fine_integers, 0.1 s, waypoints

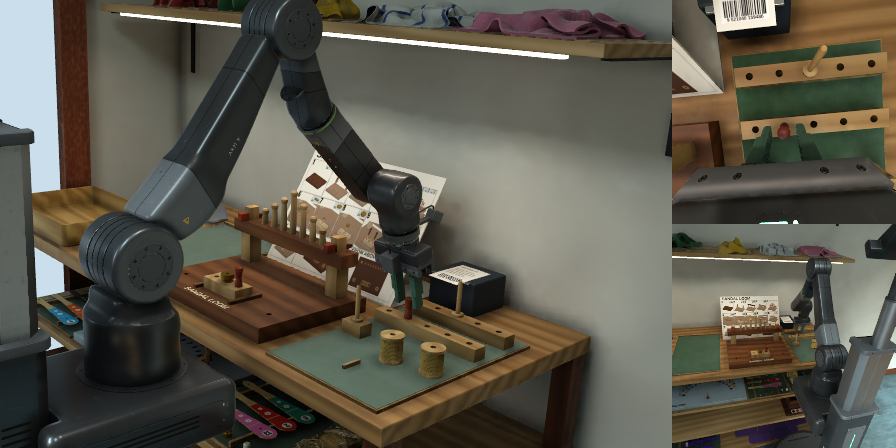R 615 -68 75, 25 0 -97, -1 -100 0, 34. Base. Camera -524 -1056 626, 66 70 -26, 73 -68 5
61498,-6807,7512,-31159,89,-3972,3415,0,0,0

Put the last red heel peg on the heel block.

61489,-6805,7409,-31136,-44,-4117,15,-2,-46,-1
